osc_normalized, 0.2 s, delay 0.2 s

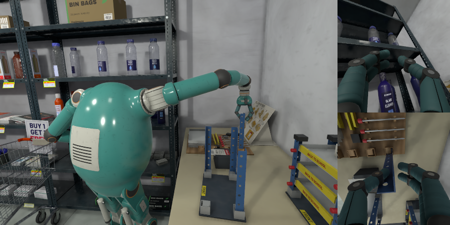R 518 -567 237, 1 -4 -100, 34 -94 4, 15, tips 0 -17 145, 12 16 146, -12 15 146. L 287 250 321, 50 -26 83, -5 -96 -27, 15, tips 0 17 145, 12 -15 146, -12 -15 146. Base. Camera -711 -687 539, 86 46 -21, 46 -89 -3

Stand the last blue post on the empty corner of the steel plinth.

[0.000, 0.000, 0.000, 0.000, 0.000, 0.000, 0.75, 0.000, 0.000, 0.000, 0.000, 0.000, 0.000, 0.000, 0.000, 0.000, 0.000, 0.000, 0.000, 0.000, 0.000, 0.000, 0.76, 0.000, 0.000, 0.000, 0.000, 0.000, 0.000, 0.000, 0.000, 0.000, 0.000, 0.000, 0.000]
